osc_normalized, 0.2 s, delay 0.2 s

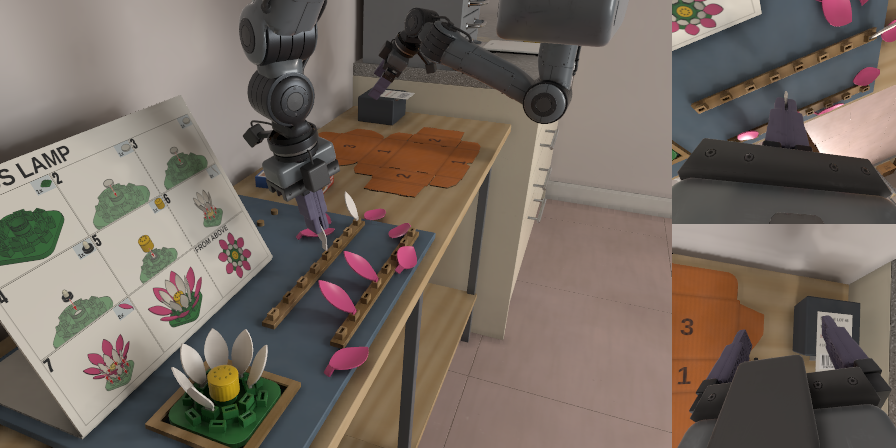R 494 -309 133, 60 -11 -79, 27 -90 33, 94. L 240 455 116, -10 -23 -97, -40 -88 25, 2. Base. Camera -158 1121 512, 43 -78 -46, -88 -48 0

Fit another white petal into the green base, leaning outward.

[0.000, 0.000, 0.000, 0.000, 0.000, 0.000, -1.00, -0.081, 0.278, 0.059, 0.007, 0.004, 0.495, 1.00, 0.000, 0.000, 0.000]
